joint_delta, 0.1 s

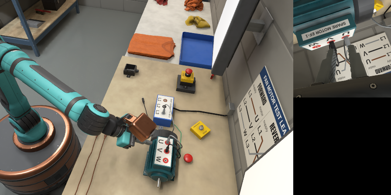R joints 33 7 94 49 39 -53, 803 -363 191, 84 1 -55, 8 99 15, 22. Camera 744 -739 837, 6 67 -74, 100 -2 6

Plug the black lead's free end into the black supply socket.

R469485494346518749500
